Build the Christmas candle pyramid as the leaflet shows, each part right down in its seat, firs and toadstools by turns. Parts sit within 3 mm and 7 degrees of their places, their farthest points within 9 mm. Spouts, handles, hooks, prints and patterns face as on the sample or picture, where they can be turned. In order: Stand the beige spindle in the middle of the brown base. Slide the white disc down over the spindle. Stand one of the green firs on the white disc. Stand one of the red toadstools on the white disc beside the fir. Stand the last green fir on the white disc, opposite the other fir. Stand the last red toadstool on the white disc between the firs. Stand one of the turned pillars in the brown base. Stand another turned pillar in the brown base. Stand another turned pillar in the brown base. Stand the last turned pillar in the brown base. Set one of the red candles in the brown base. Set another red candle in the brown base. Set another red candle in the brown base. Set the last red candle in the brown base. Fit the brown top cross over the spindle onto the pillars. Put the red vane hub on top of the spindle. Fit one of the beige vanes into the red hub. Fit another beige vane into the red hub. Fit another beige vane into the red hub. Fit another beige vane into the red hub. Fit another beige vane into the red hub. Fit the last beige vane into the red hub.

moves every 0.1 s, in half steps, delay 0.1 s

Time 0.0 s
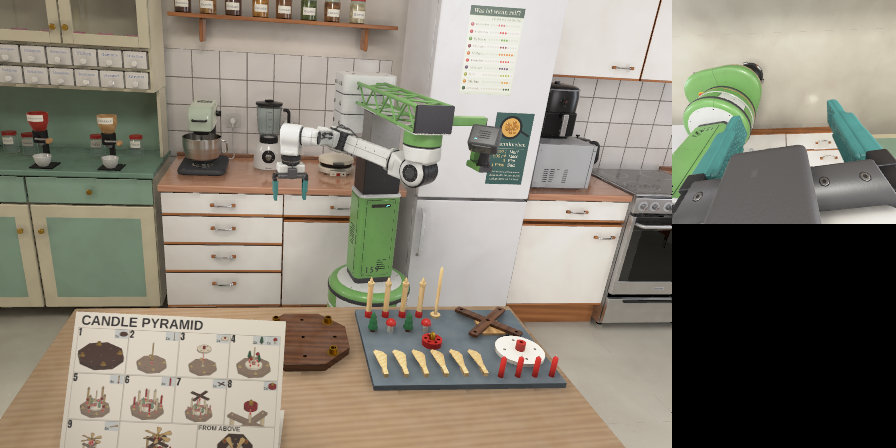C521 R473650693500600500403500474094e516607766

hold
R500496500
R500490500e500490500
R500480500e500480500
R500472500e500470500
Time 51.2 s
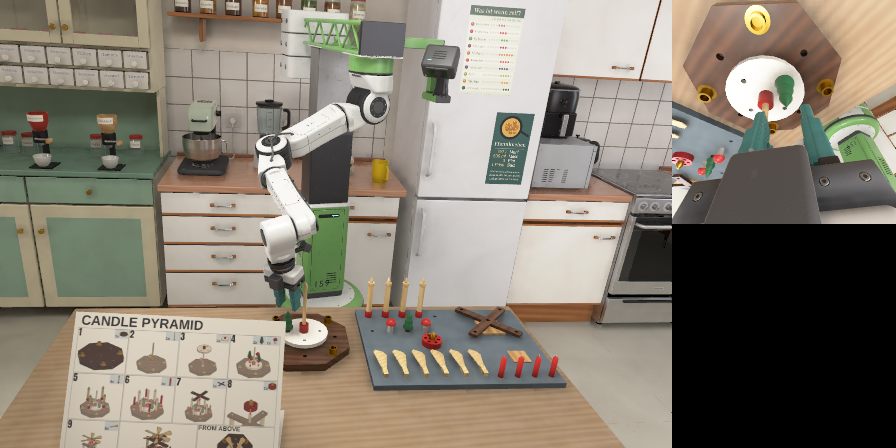C521 R486672549513597522414500550041e466588616

R573488451502504499500e545492446
R588504460500506500500e546504452
R597512483500506500500e537516472
R601514506500506500500e522518487
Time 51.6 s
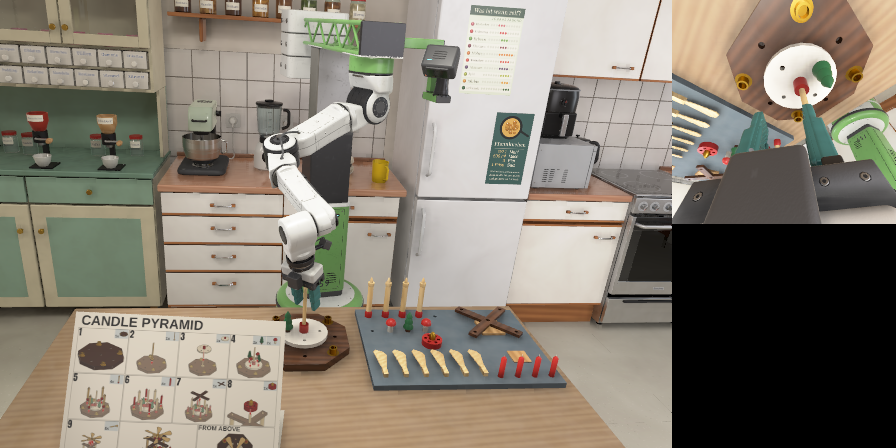C521 R503670540514596522415500553041e475588606

R603514526498506501500e511518498
R598514538498506501500e504518507
R596512546499508498500e504522507
R593512552499508498500e503524510
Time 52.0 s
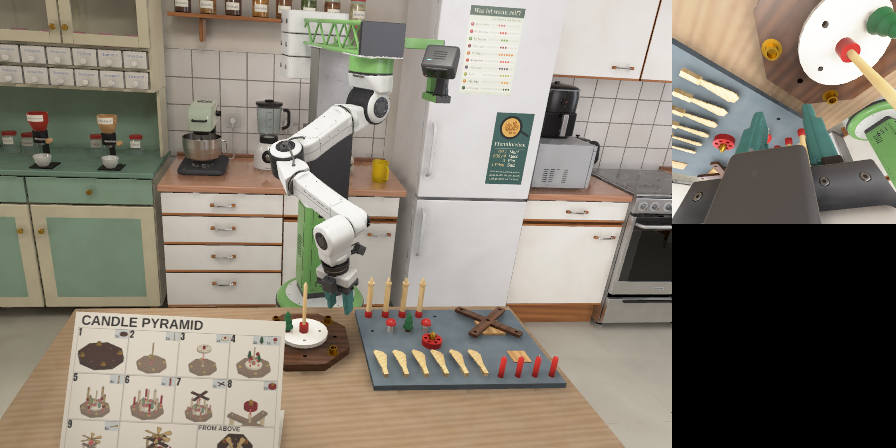C521 R524673546514597521418500557041e477592607

R592510558500506500500e505524509
R589510562500506500500e508524507
R586514561502506499500e513528506
R581520559502506499500e516530504
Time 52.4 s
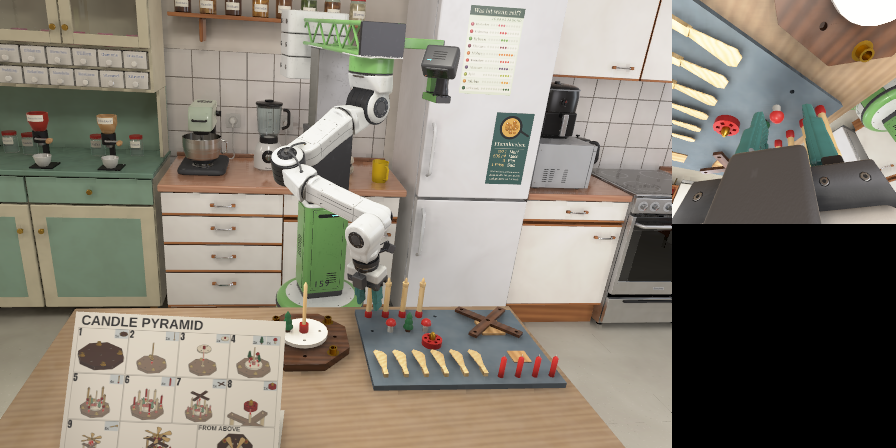C521 R544675558515597520421500561041e479598608

R568532553500504500500
R548550539500504500500
R529554522
R512542509
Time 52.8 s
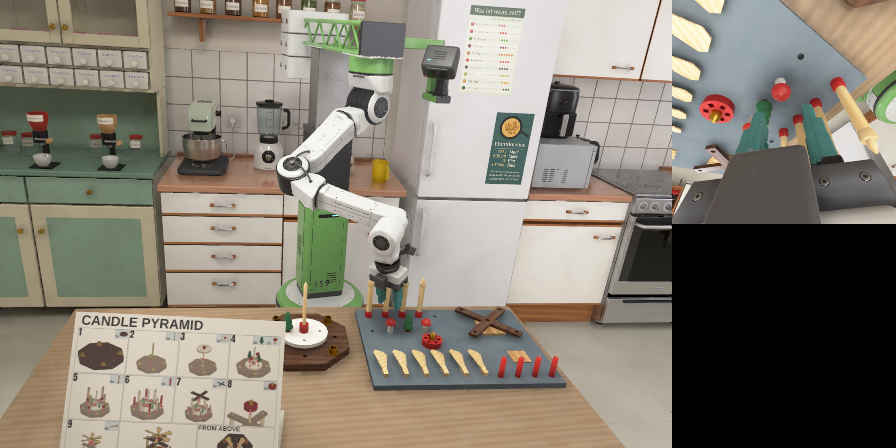C521 R556682567516597520423500563041e483604609

R502524503
R500510500
hold
hold
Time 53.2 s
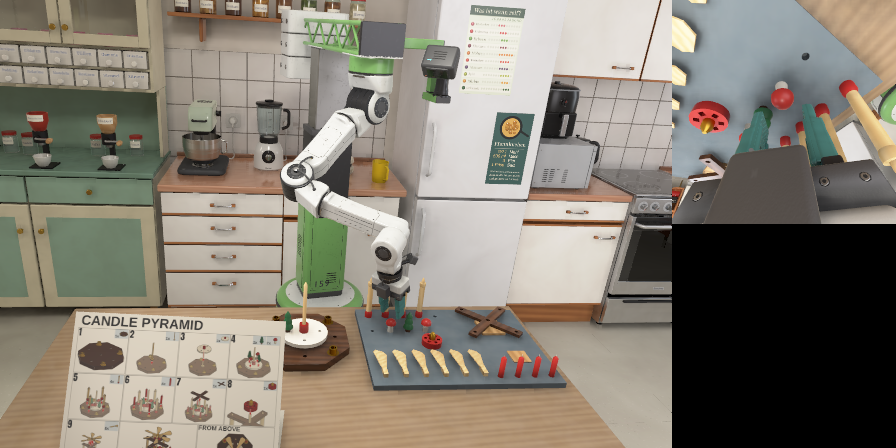C521 R558688569516597520423500564041e485607610

hold
R500508500
R500518500
R500532500e508510502
R500542500e513512502
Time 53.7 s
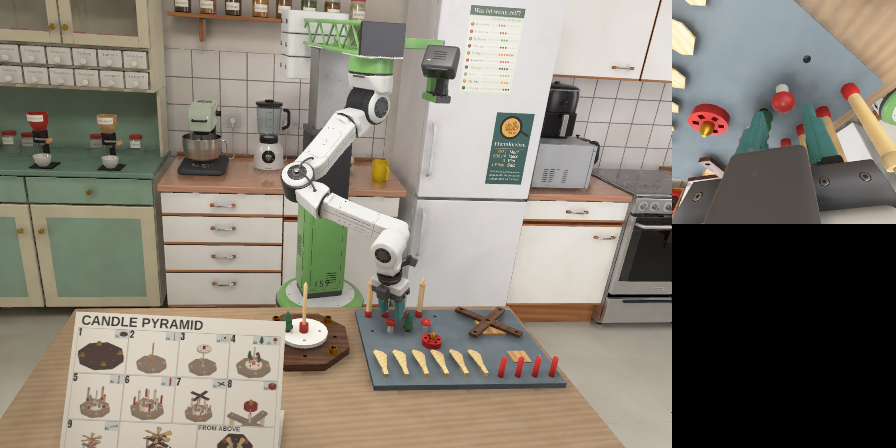C521 R557690568517597520423500564041e485608610

R498538501
R498524501
R499510498
hold
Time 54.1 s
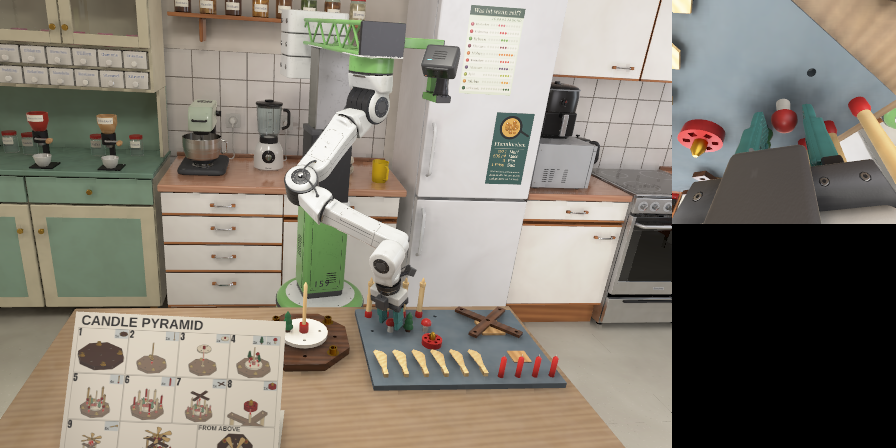C521 R557698568516597520423500564041e488611611

R500500500
R501500502500500500460
hold
hold
hold
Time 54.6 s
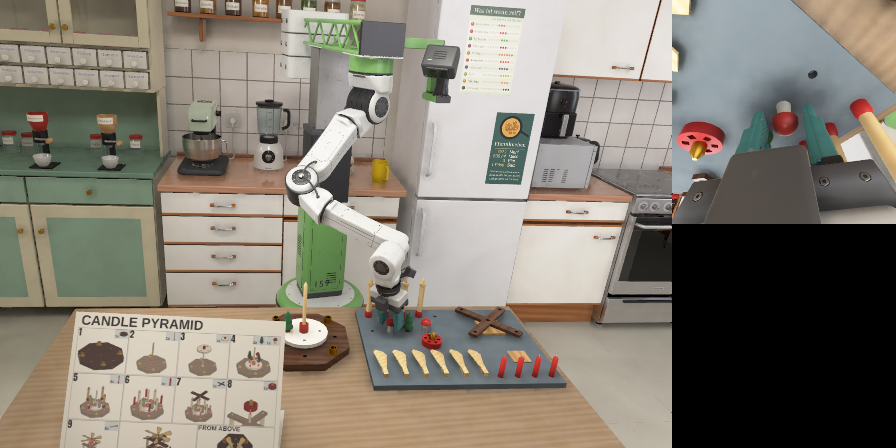C521 R557698568516597520423500564040e488611611

hold
hold
R500496500
R500486500
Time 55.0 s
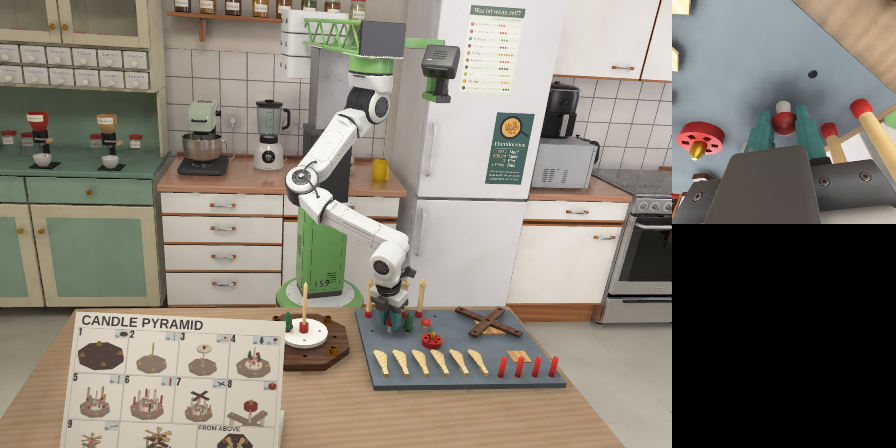C521 R557698568516597520423500564027e488611611

R497470499
R490446494
R476428486500498500500e468460493
R450432474500496500500e464452493
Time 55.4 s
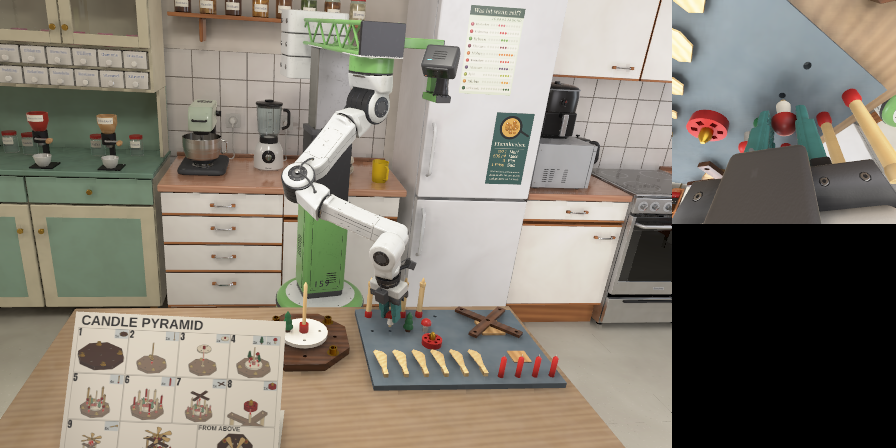C521 R555688567516597520423500563027e484606610

R427448462500494500500e464454498
R412462452500492500500
R405472449500492500500
R401478449500492500500
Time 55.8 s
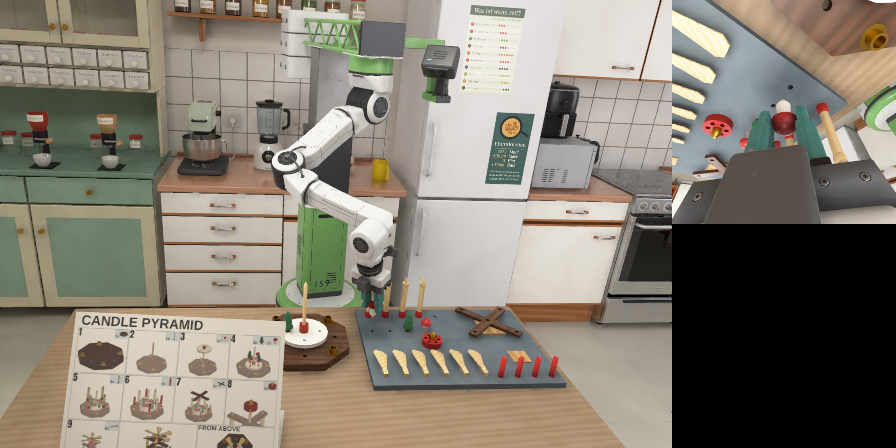C521 R538679558516597521419500559027e477598610

R399482450500492500500e484468496
R398486453500492500500e487470494
R398488455500494500500e492476493
R396496461499494503500e497484495
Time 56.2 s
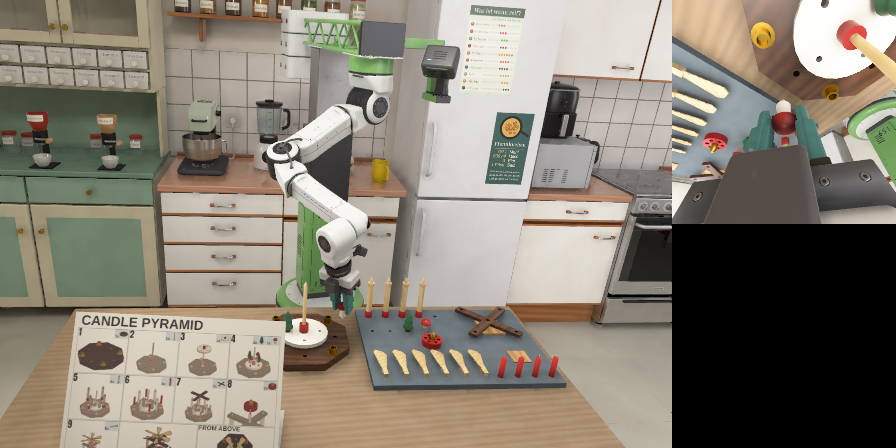C521 R518676548515596522416501555027e474593610

R399508466499492503500e503492494
R419530476e513506490
R443546485500496500500
R470546492
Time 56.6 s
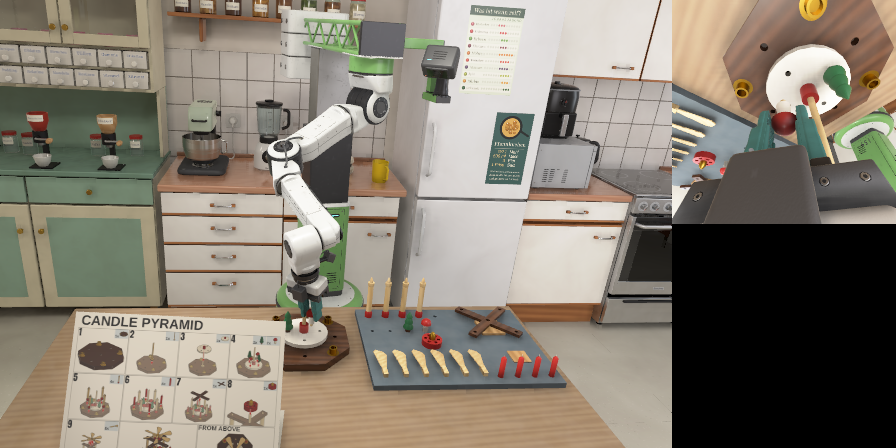C521 R498681542514596523414500551027e476593607

R489536497
R497518499
hold
hold
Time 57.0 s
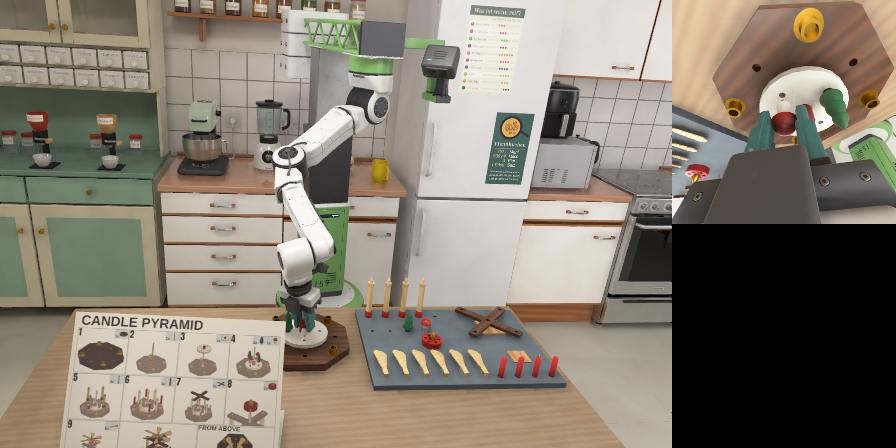C521 R496686541513597522414500551027e479595607

R501504497507500500500
R501508495517500502500
R503510494523500503500
R502508496520500502500
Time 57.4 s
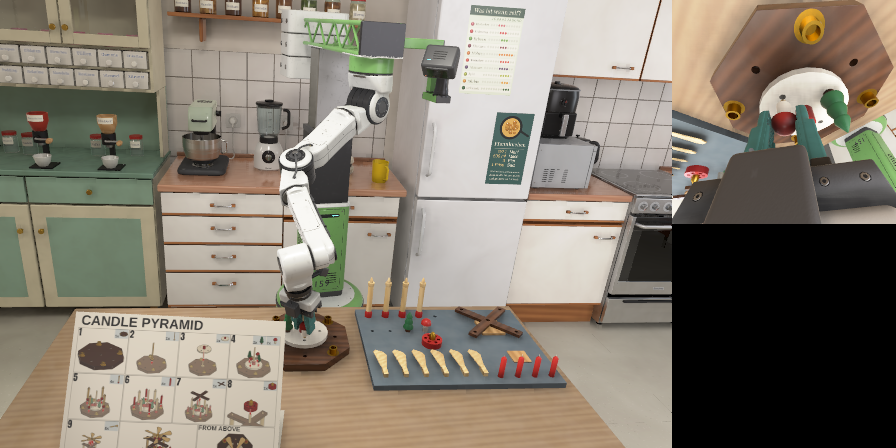C521 R497687540513594530414496551027e484596603

R502510499
R500512500503500501500
R498512501
R499510498
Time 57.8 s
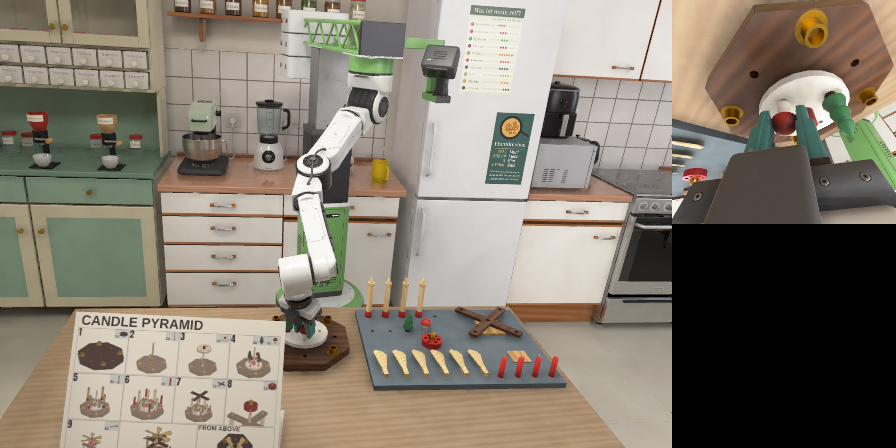C521 R497690540512592537414491550027e497597596

R499510498
R500508500
R500506500
R500504500
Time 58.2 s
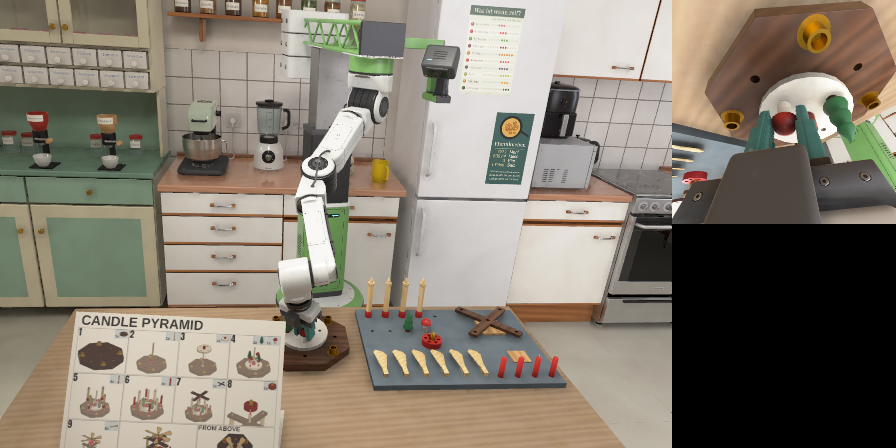C521 R497691540512592537414491550027e500598595

hold
hold
R500508500
R501512502
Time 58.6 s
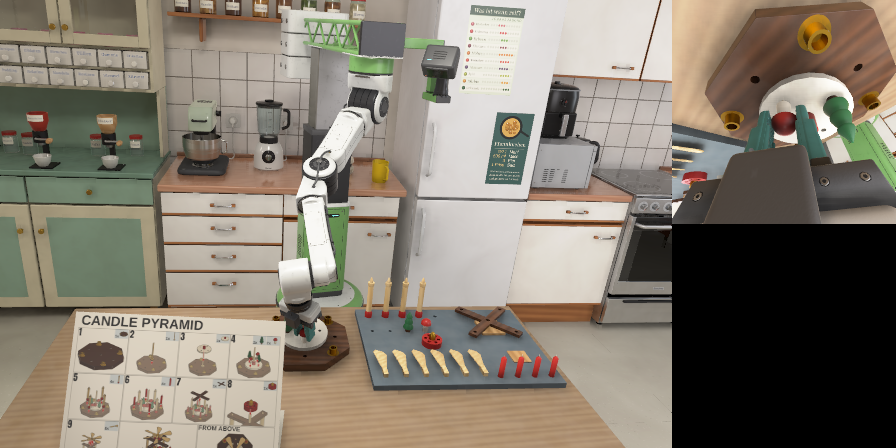C521 R497692540512592537414491550027e502598594

R501514502
R499516503498498501500
hold
hold
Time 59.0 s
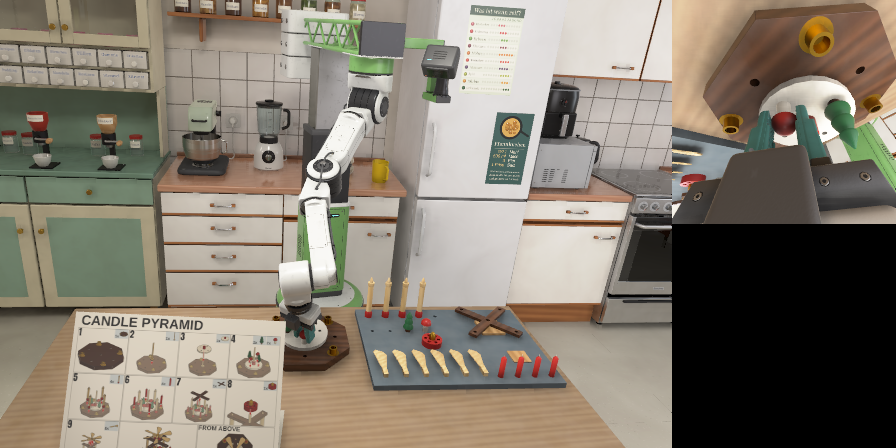C521 R497693540512592537414491550027e503599594

R498506501493500500500
R499502503487500498500
R499498505483500498500e409490546
R500492507481500499500
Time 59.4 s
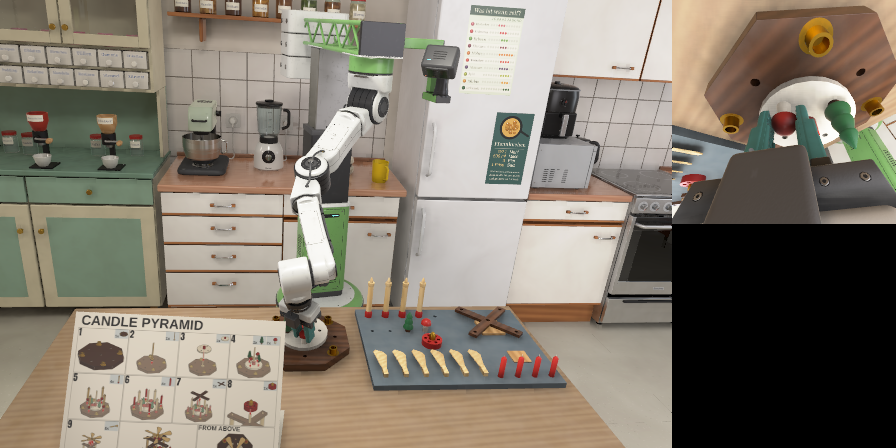C521 R496693540512594532414494550027e495599597

R501490509483500498500
hold
hold
hold
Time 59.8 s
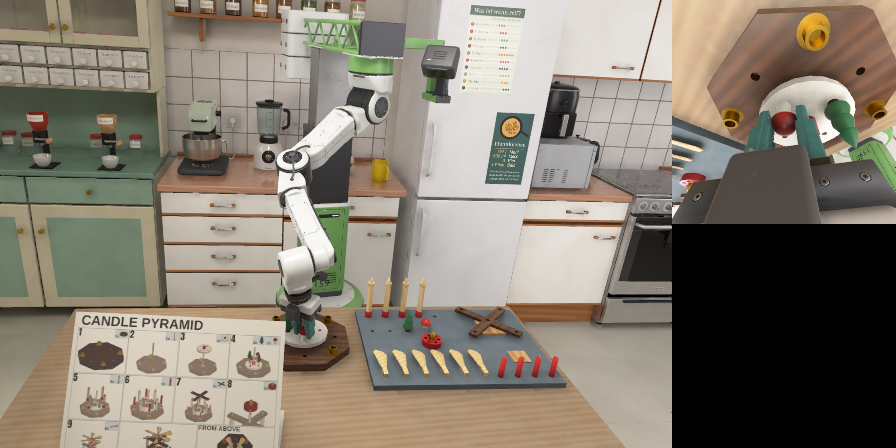C521 R497691541513597523413500550027e482597605

hold
R500498500500500500511
hold
hold
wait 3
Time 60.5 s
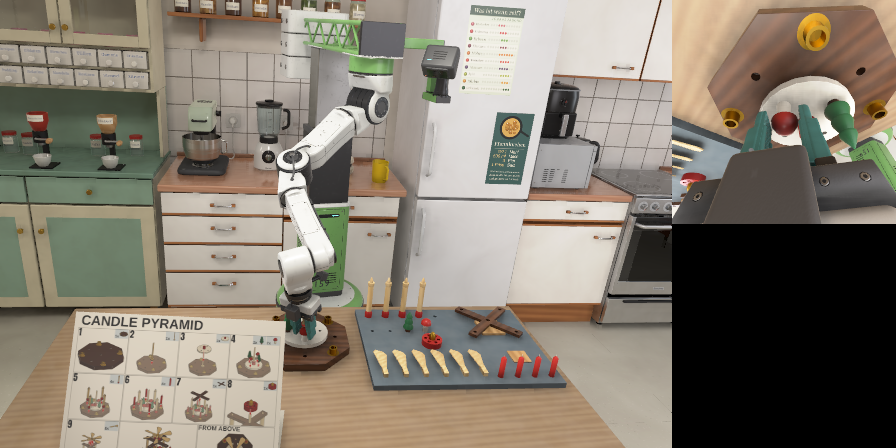C521 R497691541513597523413500550038e482597605

R500494500
R500484500
R501464502
R505440501497502499500
